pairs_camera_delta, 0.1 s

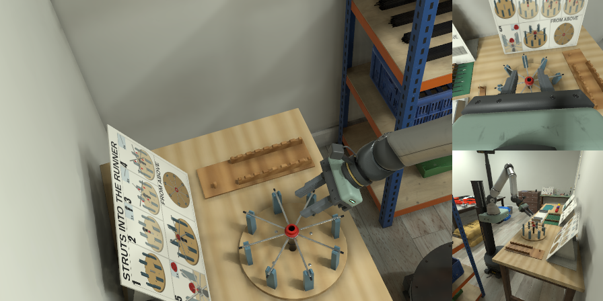R 169 112 1294, -73 50 46, -14 -78 61, 42. Base. Camera 1313, -11 -61 -79

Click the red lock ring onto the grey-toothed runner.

done
